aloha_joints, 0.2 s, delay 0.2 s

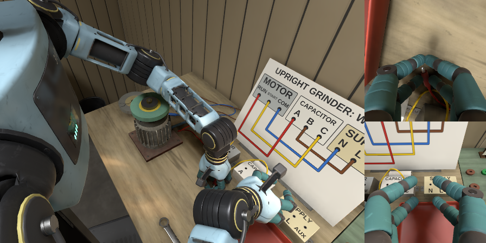R joints 4 54 -30 134 14 -58 134, 482 -181 971, 76 20 -62, 26 -97 -1, 21, tips 19 -19 131, 19 19 131, -19 19 131, -19 -19 131. L joints 53 9 -84 80 55 -80 17, 408 -41 817, -1 -6 -100, -59 81 -4, 0, tips 18 6 130, 19 -7 131, -19 -11 131, -19 13 131. Torso joints 764. Base. Camera 216 -342 1453, 22 66 -72, 95 -33 -2
[0.925, 0.152, -1.472, 1.396, 0.966, -1.404, 0.305, 0.00, 0.018, 0.006, 0.130, 0.019, -0.007, 0.131, -0.019, -0.011, 0.131, -0.019, 0.013, 0.131, 0.064, 0.936, -0.527, 2.331, 0.241, -1.009, 2.339, 0.19, 0.019, -0.019, 0.131, 0.019, 0.019, 0.131, -0.019, 0.019, 0.131, -0.019, -0.019, 0.131, 0.764, 0.000, 0.000, 0.000]

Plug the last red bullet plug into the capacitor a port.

[0.954, 0.184, -1.558, 1.503, 1.015, -1.431, 0.064, 0.00, 0.018, 0.003, 0.129, 0.019, -0.004, 0.129, -0.019, -0.006, 0.129, -0.019, 0.008, 0.129, 0.064, 0.936, -0.527, 2.331, 0.241, -1.010, 2.339, 0.19, 0.019, -0.019, 0.131, 0.019, 0.019, 0.131, -0.019, 0.019, 0.131, -0.019, -0.019, 0.131, 0.764, 0.000, 0.000, 0.000]
